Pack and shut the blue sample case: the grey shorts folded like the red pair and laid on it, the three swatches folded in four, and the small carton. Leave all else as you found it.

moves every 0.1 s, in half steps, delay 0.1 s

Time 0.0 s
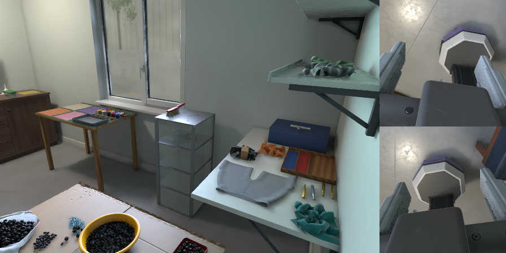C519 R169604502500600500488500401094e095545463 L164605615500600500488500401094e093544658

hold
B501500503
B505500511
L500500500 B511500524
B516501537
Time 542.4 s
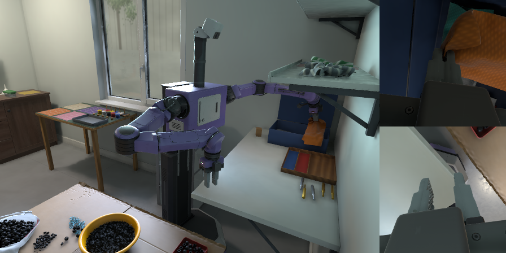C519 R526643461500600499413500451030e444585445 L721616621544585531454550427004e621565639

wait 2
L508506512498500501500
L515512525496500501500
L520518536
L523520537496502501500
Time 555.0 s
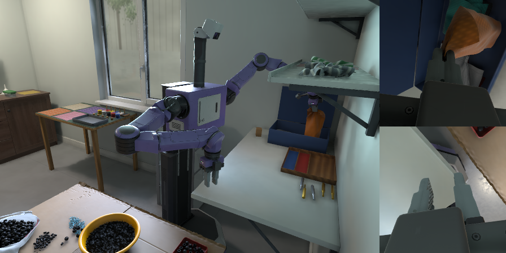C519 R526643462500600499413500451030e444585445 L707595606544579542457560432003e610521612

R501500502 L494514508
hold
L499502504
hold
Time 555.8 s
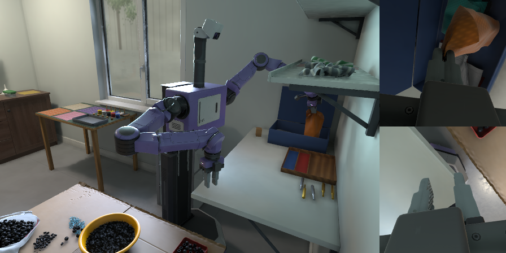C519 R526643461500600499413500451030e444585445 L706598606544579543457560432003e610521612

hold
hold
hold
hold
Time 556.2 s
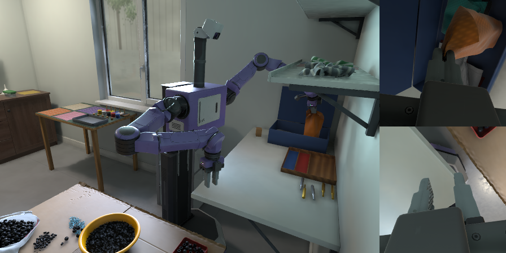C519 R526643461500600499413500451030e444585445 L706598606544579543457560432003e610521612

hold
hold
hold
hold
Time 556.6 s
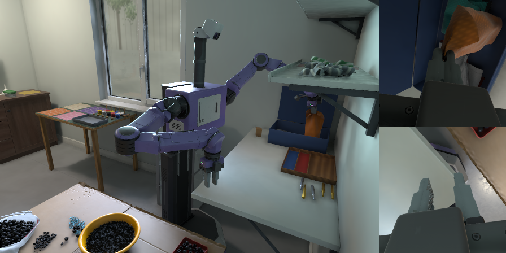C519 R526643461500600499413500451030e444585445 L706598606544579543457560432003e610521612

hold
hold
hold
hold
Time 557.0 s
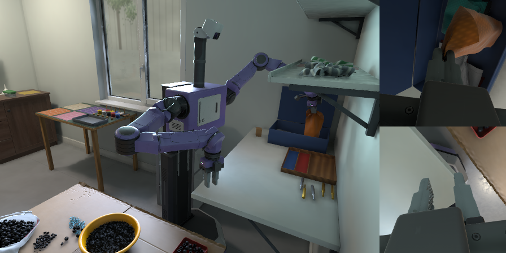C519 R526643461500600499413500451030e444585445 L706598606544579543457560432003e610521612

hold
hold
hold
hold
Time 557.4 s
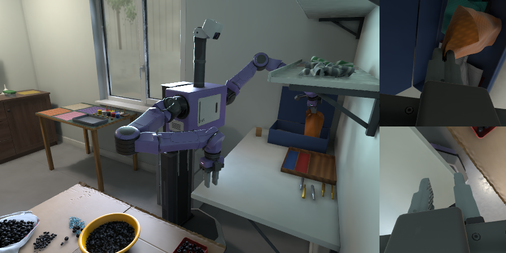C519 R526643461500600499413500451030e444585445 L706598606544579543457560432003e610521612

hold
hold
hold
hold
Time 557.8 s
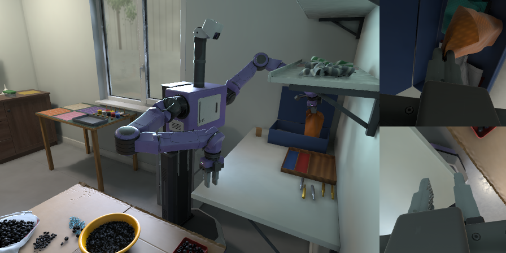C519 R526643461500600499413500451030e444585445 L706598606544579543457560432003e610521612

hold
hold
hold
hold
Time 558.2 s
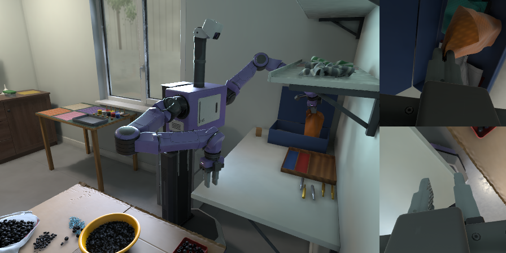C519 R526643461500600499413500451030e444585445 L706598606544579543457560432003e610521612

hold
Le506516529
Le514534558
Le520552580
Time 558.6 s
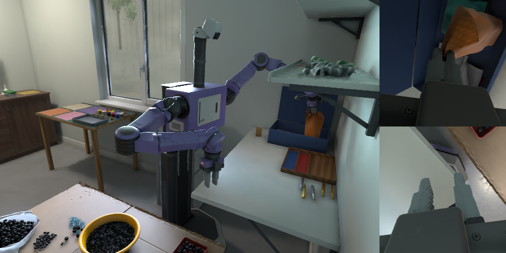C519 R526643461500600499413500451030e444585445 L706598606544579543457560433003e611522613

Le522562579
Le522570573
Le522576564
Le519576555
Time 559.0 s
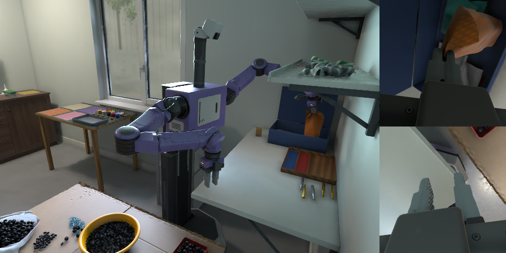C519 R526643462500600499413500451030e444585445 L706598606544579543457560432003e614532627

L500500500e519580547
Le516578537
Le516574527
Le512566520
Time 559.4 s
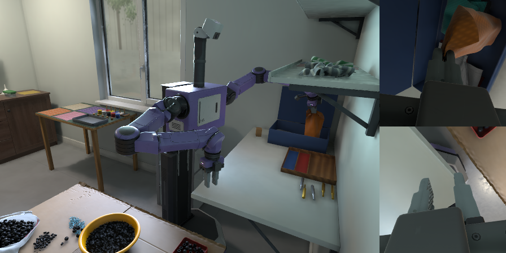C519 R526643461500600499413500451030e444585445 L706598606544579543457560432003e617546636

Le510558514
Le507550511
Le509544504
Le507538502
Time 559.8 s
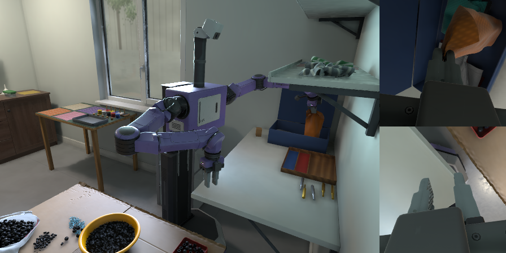C519 R526643461500600499413500451030e444585445 L706598606544579543457560432003e619557639

Le506534500
hold
hold
hold
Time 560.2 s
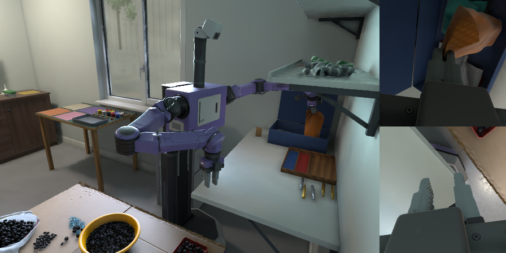C519 R526643461500600499413500451030e444585445 L706598606544579543457560432003e620563639

hold
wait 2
L492492488498502499500
L485484475495504497500
R500500500 L478478465495504495500
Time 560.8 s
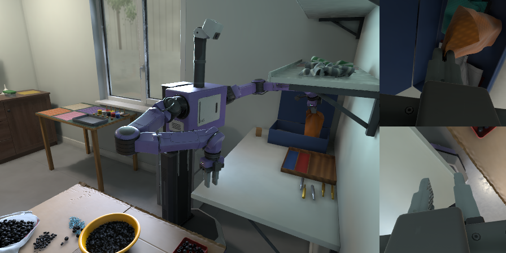C519 R526643461500600499413500451030e444585445 L706598606544579543457560432003e620563639

L473478464495504495500
L465484458
L456492452496502499500
L448496446
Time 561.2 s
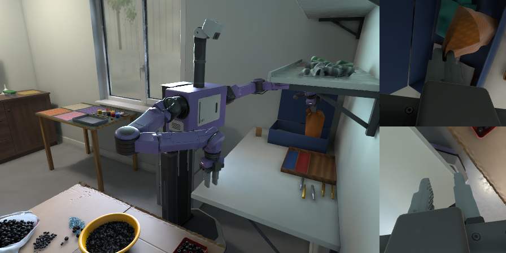C519 R526643461500600499413500451030e444585445 L701594599547579539457559431003e620562640

L445498445
L443496445498502501500
L446498448
L463498465
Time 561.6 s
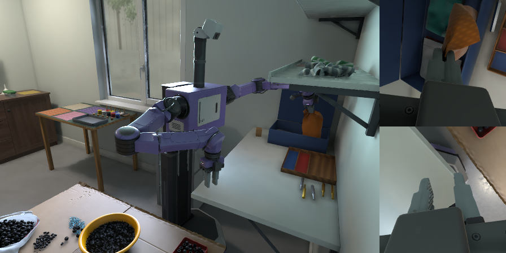C519 R527643461500600499413500451030e444585445 L693593591548580538457558431003e620561638

hold
hold
hold
hold
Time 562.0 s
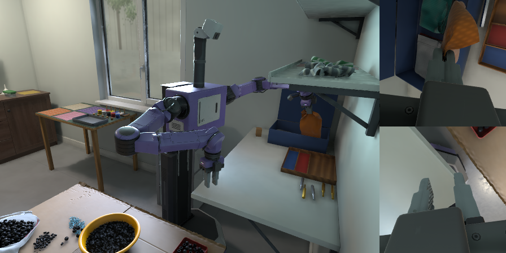C519 R526643461500600499413500451030e444585445 L687593585548580537456558431003e621559637

hold
hold
L499500498
hold
hold
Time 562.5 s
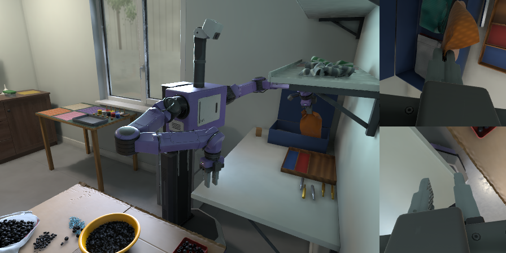C519 R527643461500600499413500451030e444585445 L687593585548580537456558431003e621559637

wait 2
L465498495494500502500
L433500490490502501500
L405500487488502501500
L405500487490502501500
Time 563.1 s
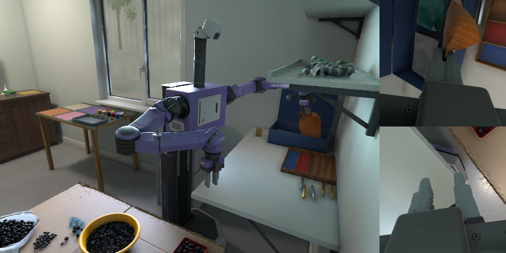C519 R527643461500600499413500451030e444585445 L683593584547581534456555430003e620560639

L433500491492502502500
L465502495
hold
L500502500
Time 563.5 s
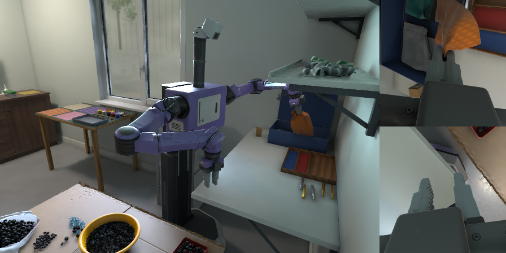C519 R526643461500600499413500451030e444585445 L670593582548583529455552427003e617563644

hold
hold
hold
hold
L479502520493500504500
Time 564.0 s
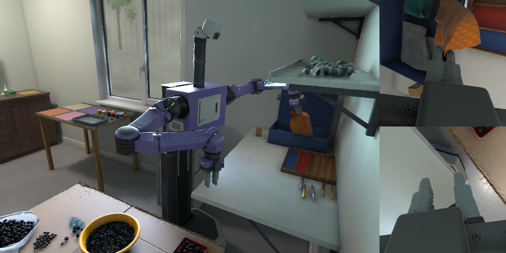C519 R526643461500600499413500451030e444585445 L670593582547583529454551427003e617563644

L458502543483502507500
L440502560475502509500
L440502562477502508500e442582562
L458502543485502506500
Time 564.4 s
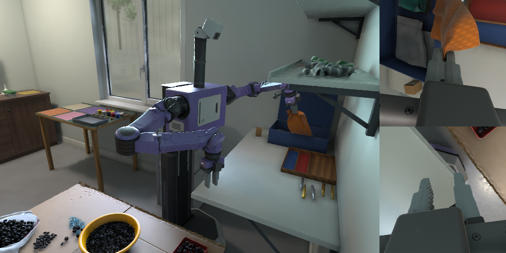C519 R527643461500600499413500451030e444585445 L664594587545587522452544424003e612572651

hold
L496500501499500502500
L499500496
L498500501
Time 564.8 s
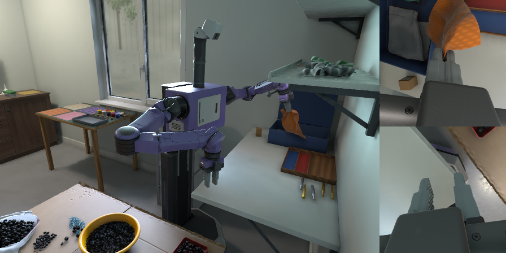C519 R526643461500600499413500451030e444586445 L659594593543589515451538422003e607578655

L499500502
hold
hold
hold
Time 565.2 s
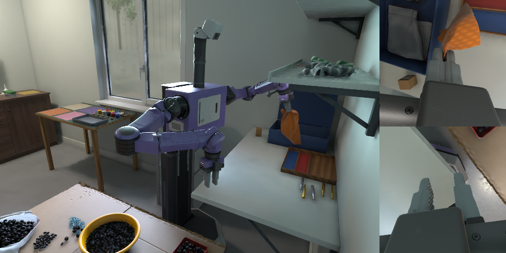C519 R526643462500600499413500451030e444586445 L659594593543589515451537421003e607578655

hold
L502500522498500501500
L505500542495500504500
L508502558493500504500
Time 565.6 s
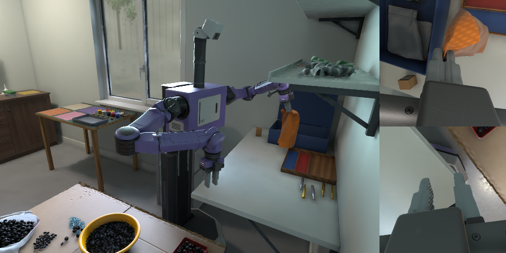C519 R527643461500600499413500451030e444586445 L659594593543589515450537421003e606579656

L511502561491500505500
L511502561491500505500
L509502556493500506500
L506500538
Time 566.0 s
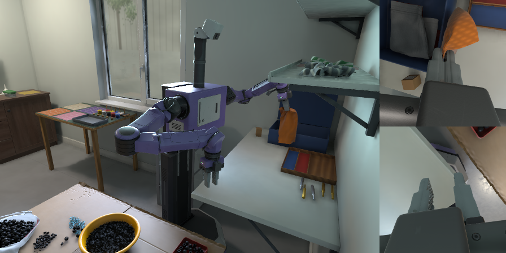C519 R527643462500600499413500451030e444586445 L660594604540591510449531420003e600587659

hold
L501500504500498500500
hold
hold
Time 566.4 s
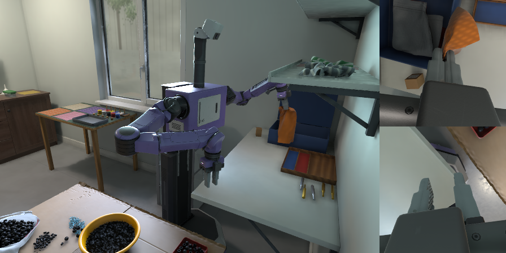C519 R527643462500600499413500451030e444586445 L661594609538592509449529419003e598589660

hold
hold
hold
hold
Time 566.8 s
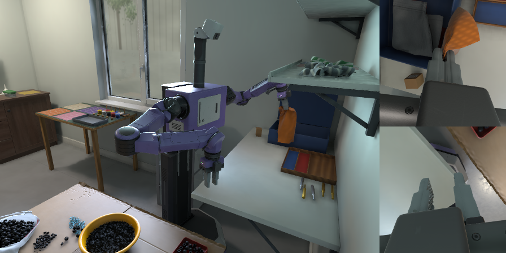C519 R526643461500600499413500451030e444586445 L661594608539592509450529419003e598589660

hold
hold
hold
hold
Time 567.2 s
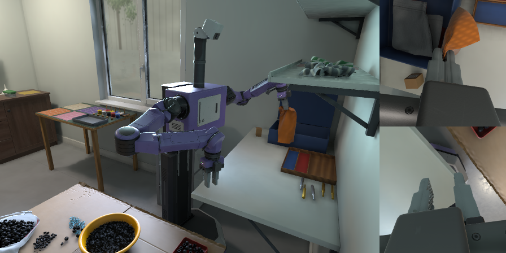C519 R527643461500600499413500451030e444586445 L661594608539592509450529419003e598589660

hold
hold
hold
hold
